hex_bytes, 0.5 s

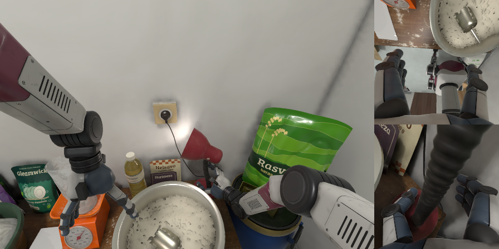R 87 647 545, -52 26 81, 58 -59 56, 81, tips 0 -50 145, 23 48 147, 0 48 147, -23 48 147. L -211 419 225, 4 97 -24, 99 0 14, 126, tips 0 76 145, 23 -74 147, 0 -74 147, -23 -74 147. Camera 728, 0 54 84, 100 0 0

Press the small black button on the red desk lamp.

7B17C48218008008005BD800800800800800800800800800800800800800800800800800800000800800800800800800800800800800800800
